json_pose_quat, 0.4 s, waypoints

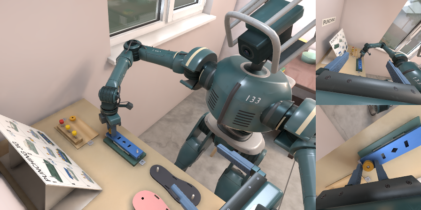R 402 -358 63, 0 0 -100, 17 99 0, 36. L 497 123 444, -13 -98 -18, -96 8 27, 110. Base. Camera 722 197 782, -56 -51 -66, -73 68 9
{"right": {"position": [0.402, -0.358, 0.063], "rotation": [0.000, 0.086, 0.996, -0.001], "gripper": 0.036}, "left": {"position": [0.497, 0.123, 0.444], "rotation": [0.537, 0.579, -0.502, 0.353], "gripper": 0.110}, "base": [0.000, 0.000, 0.000]}

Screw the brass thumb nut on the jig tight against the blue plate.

{"right": {"position": [0.401, -0.359, 0.063], "rotation": [0.001, -0.189, 0.982, -0.001], "gripper": 0.000}}
